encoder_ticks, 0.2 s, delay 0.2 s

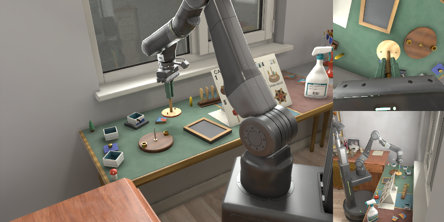R joints 31 38 79 0 63 -22, 479 -325 160, 0 0 -100, 15 99 0, 11. Torso joints 354. Base. Camera 30 753 645, 36 -83 -43, -93 -36 -9
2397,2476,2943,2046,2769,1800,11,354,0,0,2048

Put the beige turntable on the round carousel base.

2305,2406,2988,2050,2793,2077,0,354,0,0,2048
